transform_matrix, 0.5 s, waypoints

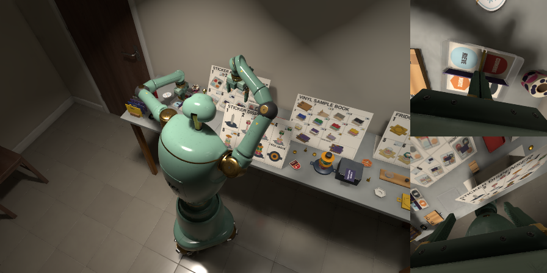R 411 10 386, 0 0 -100, 0 -100 0, 110. L 418 525 45, -1 1 -100, 99 11 0, 1. Base. Camera -478 -701 1455, 41 47 -78, 69 -72 -7
right matrix: 1.000 0.000 -0.002 0.411 0.000 -1.000 0.000 0.010 -0.002 0.000 -1.000 0.386; gripper: 0.110
left matrix: -0.111 0.994 -0.005 0.418 0.994 0.111 0.010 0.525 0.010 -0.004 -1.000 0.045; gripper: 0.001
base: 0.000 0.000 0.000

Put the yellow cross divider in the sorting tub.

right matrix: 1.000 0.000 -0.001 0.411 0.000 -1.000 0.000 0.010 -0.001 0.000 -1.000 0.386
left matrix: -0.111 0.994 -0.007 0.418 0.994 0.111 0.016 0.525 0.016 -0.006 -1.000 0.032; gripper: 0.000
